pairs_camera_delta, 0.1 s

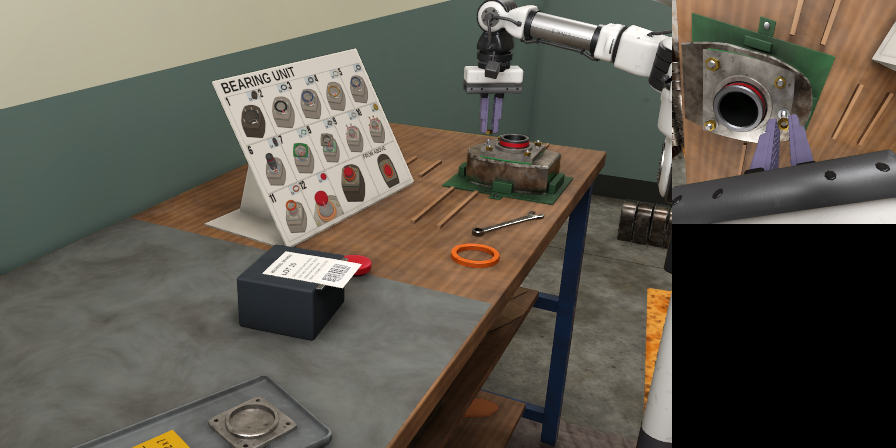R 318 -203 1544, 1 92 38, -100 0 1, 12. Base. Camera 1360, 0 -93 -38

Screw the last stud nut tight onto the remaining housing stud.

position x=+1 y=+6 z=+2 grip=-3 | base forward=+0 left=+0 turn_left=+0.0
